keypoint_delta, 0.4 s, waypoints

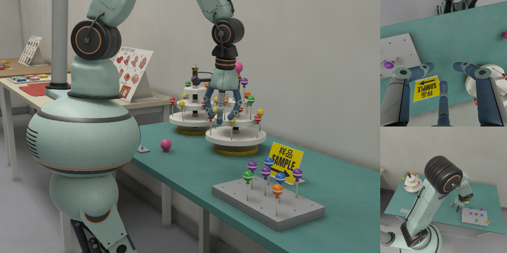R 91 300 1321, -6 99 13, 16 -12 98, 45, tips 0 -31 147, 27 15 147, -27 15 147. Base. Camera 499, 0 24 97, 100 0 0

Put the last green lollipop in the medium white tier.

R540535355468496520507497507t500500500i500500500m500500500
